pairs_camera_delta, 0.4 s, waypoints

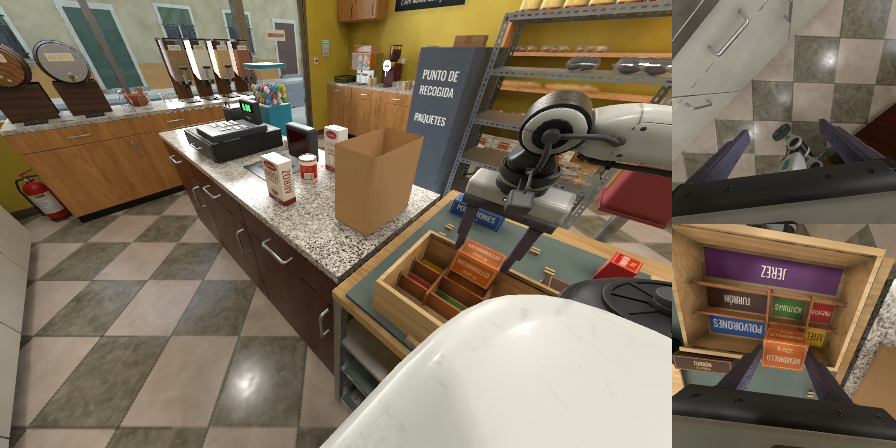R 298 58 456, 12 70 70, -70 -44 56, 78. L -452 468 20, 0 79 62, -18 -61 77, 128. Base. Head -40 38. Camera 473, 0 -79 -62

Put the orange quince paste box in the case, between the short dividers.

R: position x=+0 y=+39 z=+31 rotation rx=+0.0 ry=+0.2 rz=+0.0 grip=-3 | L: position x=+0 y=+1 z=-1 | base forward=+0 left=+0 turn_left=+0.0 | head pan=+0.5 tilt=-0.1
